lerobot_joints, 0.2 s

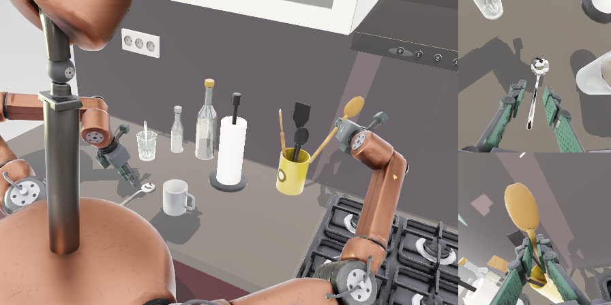R joints 80 40 -26 54 -93 46 -6, 904 -91 336, 74 63 -23, 53 -76 -37, 11. L joints 115 115 -104 131 -95 67 40, 459 394 87, 46 7 -89, 0 -100 -7, 36. Torso joints 325. Camera -228 -565 897, 67 54 -51, 66 -74 8
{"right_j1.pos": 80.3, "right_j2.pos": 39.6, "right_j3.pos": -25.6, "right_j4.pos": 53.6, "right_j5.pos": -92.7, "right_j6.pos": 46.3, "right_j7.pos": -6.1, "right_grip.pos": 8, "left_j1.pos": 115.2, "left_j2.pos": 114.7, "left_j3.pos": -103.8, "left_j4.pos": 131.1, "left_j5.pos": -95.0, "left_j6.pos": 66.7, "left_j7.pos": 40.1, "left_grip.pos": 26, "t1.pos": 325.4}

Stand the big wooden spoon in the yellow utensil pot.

{"right_j1.pos": 87.7, "right_j2.pos": 30.9, "right_j3.pos": -23.9, "right_j4.pos": 36.6, "right_j5.pos": -86.8, "right_j6.pos": 48.6, "right_j7.pos": -29.1, "right_grip.pos": 0, "left_j1.pos": 114.3, "left_j2.pos": 117.3, "left_j3.pos": -104.5, "left_j4.pos": 132.9, "left_j5.pos": -94.8, "left_j6.pos": 63.7, "left_j7.pos": 43.4, "left_grip.pos": 26, "t1.pos": 325.5}
